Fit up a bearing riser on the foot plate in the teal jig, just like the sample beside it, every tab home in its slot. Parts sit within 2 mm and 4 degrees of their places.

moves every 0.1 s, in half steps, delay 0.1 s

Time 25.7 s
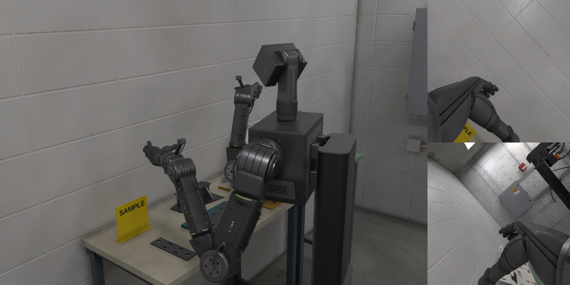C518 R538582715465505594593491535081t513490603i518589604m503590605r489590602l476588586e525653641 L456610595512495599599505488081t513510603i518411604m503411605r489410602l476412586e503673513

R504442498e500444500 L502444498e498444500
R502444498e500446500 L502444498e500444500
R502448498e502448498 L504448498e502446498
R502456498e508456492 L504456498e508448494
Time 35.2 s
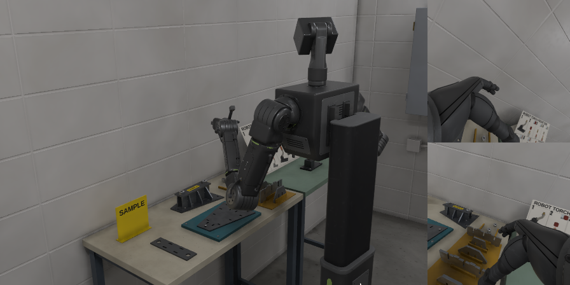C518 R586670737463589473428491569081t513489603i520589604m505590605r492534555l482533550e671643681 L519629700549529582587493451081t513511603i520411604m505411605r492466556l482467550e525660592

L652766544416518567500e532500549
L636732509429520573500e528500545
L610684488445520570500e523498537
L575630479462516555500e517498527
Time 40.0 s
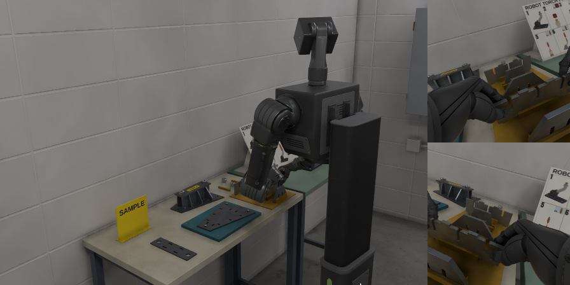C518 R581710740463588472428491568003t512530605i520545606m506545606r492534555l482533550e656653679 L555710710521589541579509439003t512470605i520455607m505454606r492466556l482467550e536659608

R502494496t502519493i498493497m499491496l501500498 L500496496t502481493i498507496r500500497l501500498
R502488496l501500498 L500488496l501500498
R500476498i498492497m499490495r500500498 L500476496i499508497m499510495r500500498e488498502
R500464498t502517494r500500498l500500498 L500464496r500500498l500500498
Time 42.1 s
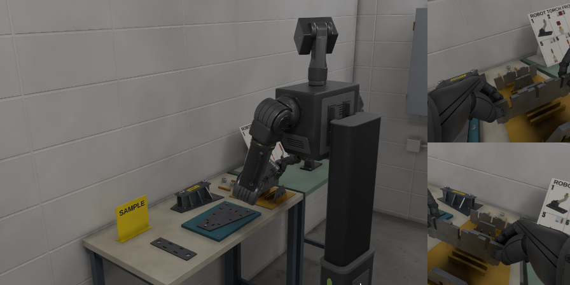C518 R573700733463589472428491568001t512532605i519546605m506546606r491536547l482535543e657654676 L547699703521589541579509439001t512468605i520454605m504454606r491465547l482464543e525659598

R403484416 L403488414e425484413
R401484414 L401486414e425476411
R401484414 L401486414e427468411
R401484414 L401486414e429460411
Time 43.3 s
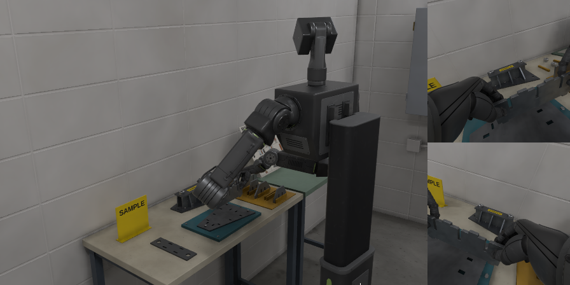C518 R525695692463589473427490568001t512532605i519546605m506546606r491536547l482535543e629663667 L499695662521589541578510439001t512468605i520454605m504454606r491465547l482464543e495637556

R458536460e471494525 L456536460e497486478
R481540479e483494521 L479538477e506502494
R496534492e493496514 L494532490e508510502
R502522498 L502520496e508510504
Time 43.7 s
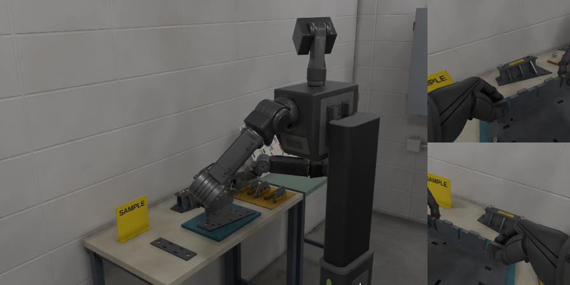C518 R517701686463589473427490568001t512532605i519546605m506546606r491536547l482535543e625662669 L491701656521589541578510439001t512468605i520454605m504454606r491465547l482464543e496636554

R504510500 L502510498e504506504
Le502504502
hold
hold
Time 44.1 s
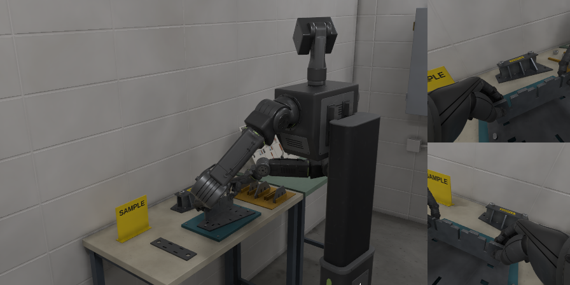C518 R517703686462589473427490568001t512532605i519546605m506546606r491536547l482535543e625662670 L491703656521589541578510439001t512468605i520454605m504454606r491465547l482464543e496637554

hold
R502506502498500500500 L502504502
R502514504 L500512502
R502516504498500498500 L500514502
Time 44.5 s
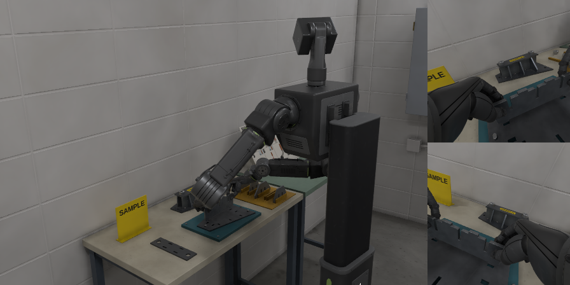C518 R517704686462588472427490568001t512532605i519546605m506546606r491536547l482535543e625662670 L491704656521589541578510439001t512468605i520454605m504454606r491465547l482464543e497637554

R502512502 L502510500
R504508500 L502506500
R504506500 L502506498
R504504500t500516493i499493497m499490494 L502506498
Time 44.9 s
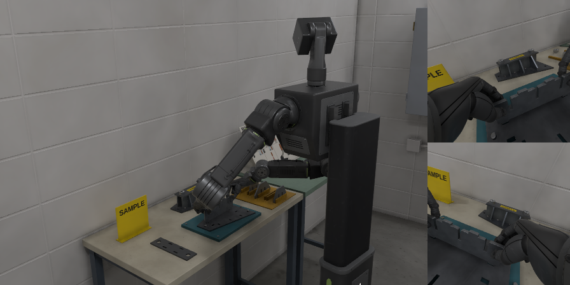C518 R517706686463589472427491568001t512532605i519546605m506546606r491536547l482535543e624662670 L491706656521589541578510439001t512468605i520454605m504454606r491465547l482464543e497639555

R504506500 L504506498
R504506500 L502506498
R504506500 L502504498
L502502498498500500500
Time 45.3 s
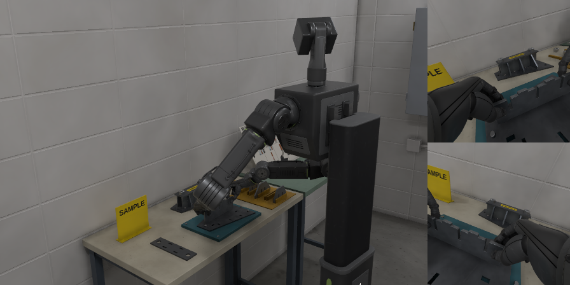C518 R517708686463589472427491568001t512532604i520546605m506545606r491536547l482535543e624662670 L491707656521589541578510439001t512468605i520454605m504454606r491465547l482464543e498639555

hold
hold
hold
Rt500513495i499495498m499492496 Lt500487496i498507498m500508496r500499500
Rt500504499i500498500m500497499 L502498500t500496499i499502499m500503499
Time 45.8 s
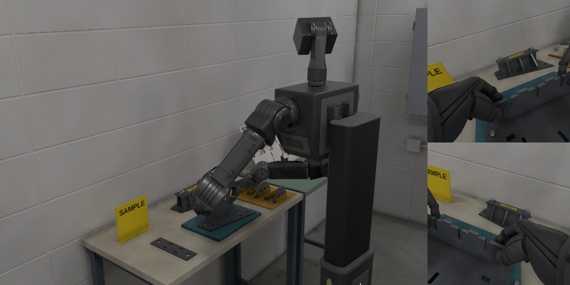C518 R517708686463589472427491568002t512532604i520546605m506546606r491536547l482535543e624662670 L491707656521589540578509439002t512468605i519454606m504454606r491464547l482464543e498639555

R504496500t500499500i500501500m500501500 Lt500501500i500499500m500499500r500501500
Rt500499500i500501500m500501500 L502496500t500501500r500501500
R502494500t500498500i500502500m500502500 L502494500t500501500i500498500m500498500
R502490500t500498500i500502500m500502500 L502488500t500502500i500498500m500498500
R502478500t500496500i500505500m500506500r500499501l500499501 L504478500t500505500i500495500m500494500r500500501l500501501
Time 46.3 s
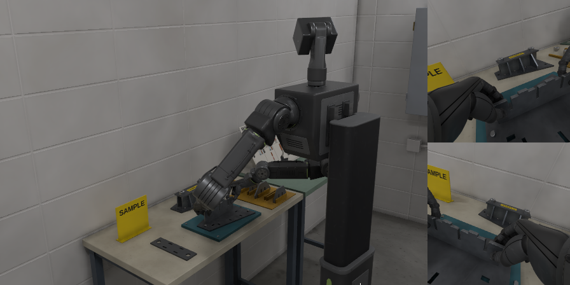C518 R517707686463589472427491568006t512529605i520548606m506548606r491536547l482535543e624662670 L491707656521589540578509439006t512471605i520452605m504452606r491465547l482464543e497639555

R502468500i500504500m499505500r500498503l500500502 L504468500t501504499m501495499r500500503l500500502
R502454498t500498500m499503499r500499505l500499503 L502456500r500499504l500501503e480474493
R502448500r500499504l501498505 L502448500t501500499m501499499r500501505l501502505e476470493
R502454500 L502454500r500500503
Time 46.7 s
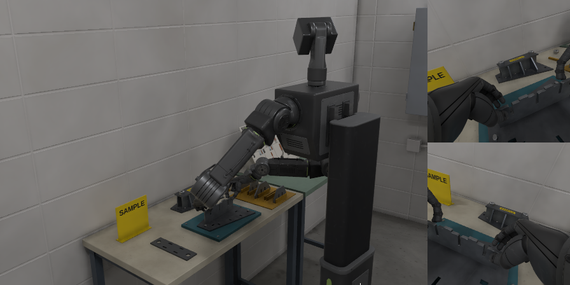C518 R517701686463589472427491568013t512526605i520552606m505552605r491534551l482534546e625662671 L491701656521589540579509439014t513474604i520448605m505447605r491465551l482466546e495636554

R502466500r500500502l500500502 L504466498l500500502
R502480500l500500501 L502480498r500500502l500500501
Rr500500502l500500502 L502488500r500501502l500500501
R502494500l500500501 Lr500501502
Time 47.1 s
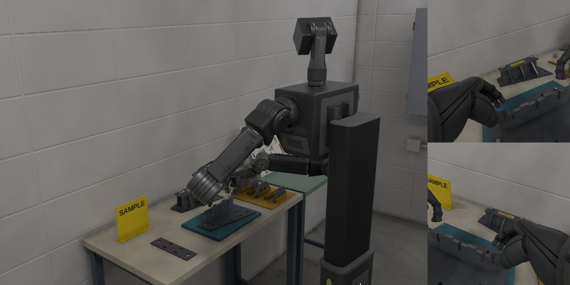C518 R517697686463589472427491568013t512526605i520552606m505552605r491534553l482533549e625662671 L491696656521589540578509439014t513474604i520448605m505447605r492466554l482467549e493633553

Rr500500502l501500501 L504498500l500500501
Lr500500501
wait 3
R504500500 L504498502
R506500502
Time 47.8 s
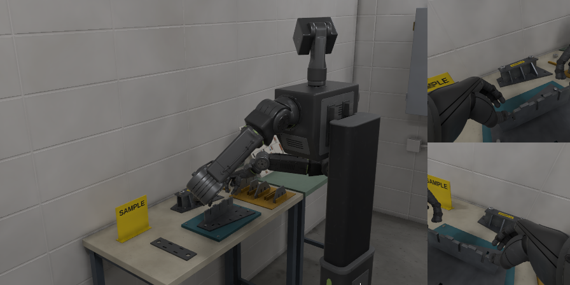C518 R517696686463589472427491568013t512526605i520552606m505552605r491534555l482533550e625662671 L491696656521589540578509439014t513474604i520448605m505447605r492466555l482467549e493633553

L504498502
hold
hold
hold
R504488504t500496500i500504500m500504500 L506488504t500504500i500496500m500496500
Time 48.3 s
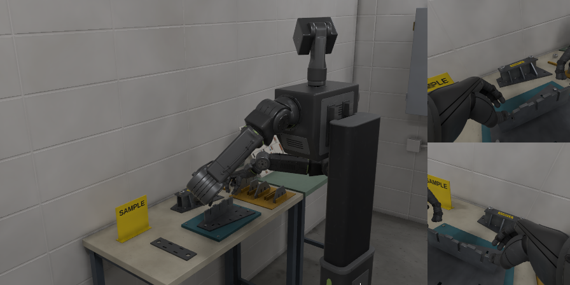C518 R517697687463589472427491568013t512526605i520552606m505552605r491534555l482533550e625662671 L491696656521589540578509439014t513474604i520448605m505447605r492466555l482467549e493633554

R508478512 L508478512
R517470535 L519470535i500497500m500497500
R530470559 L530470561
R541478586 L543478588
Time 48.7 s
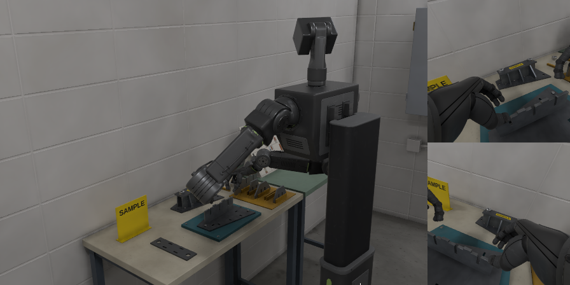C518 R519693691463589472427491568021t512522605i520556606m505556605r491534555l482533550e627661675 L493693661521589540579509439021t513477604i520444605m505444605r492466555l482467550e493635557

R550486606 L552486606e516550593
R556492616 L556492616e522552607
R559494622 L559494620502500500500e526548615
R559496622 L559494620
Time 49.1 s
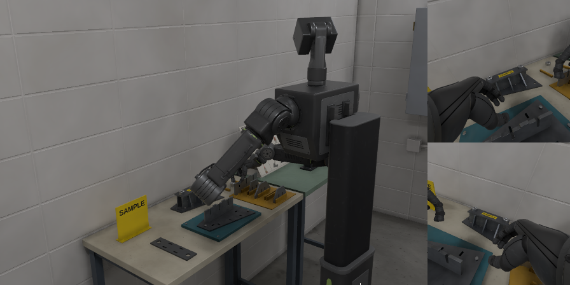C518 R527691709463589472427491568021t512522605i520556606m505556605r491534555l482533550e634656686 L501691679521589540579509439021t513477604i520444605m505444605r492466555l482467550e496643573

R559494620 L559494620
R559494620 L559494618
R559496620 L559496618
R557496620 L559496618e549508622
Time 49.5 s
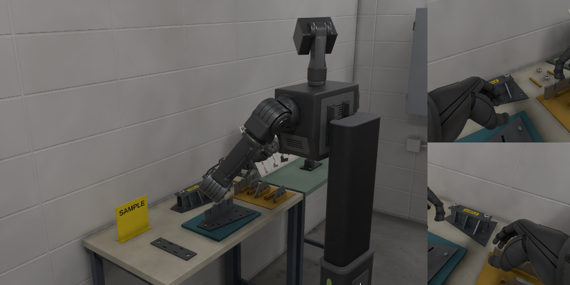C518 R537691729463589471427492568021t512522605i520556606m505556605r491534555l482533550e639648697 L510691699521589541579509439021t513477604i520444605m505444605r492466555l482467550e503649592

R557496620 L559496620e551498624
R557496620502502500500 L557496618
R557498618 L556498616
R554508610 L552508610
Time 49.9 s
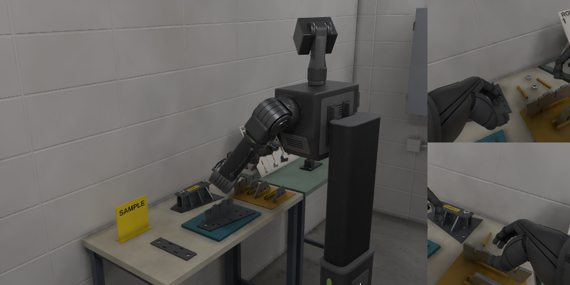C518 R546691749463589472427491568021t512522605i520556606m505556605r491534555l482533550e640642705 L520691719522589541579509439021t513477604i520444605m505444605r492466555l482467550e512648612

R548520598 L548520598e564468608
R535532573 L537532571e547464586
R522540545 L522540543e532468563
R511538520 L509536520e520476539
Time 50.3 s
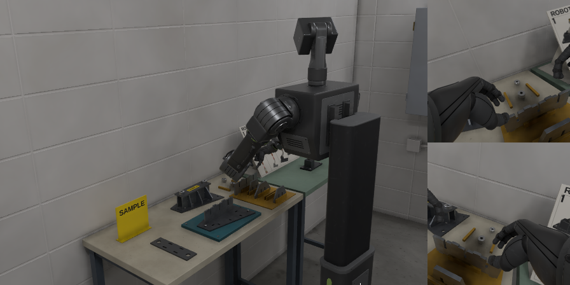C518 R552696763463588472427491568021t512522605i520556606m505556605r491534555l482533550e635640707 L527695733521589541578509439021t513477604i520444605m505444605r492466555l482467550e521643627

R504530504 L502528506e511484526
R502516498 L500516498e503488516
Le498490510
hold
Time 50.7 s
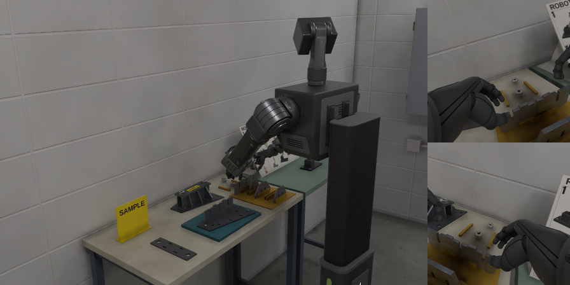C518 R553700764463589472427491568021t512522605i520556606m505556605r491534555l482533550e632641707 L527699734521589541579509439021t513477604i520444605m505444605r492466555l482467550e521641630

hold
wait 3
L498498496
R498496494 L498498494
hold
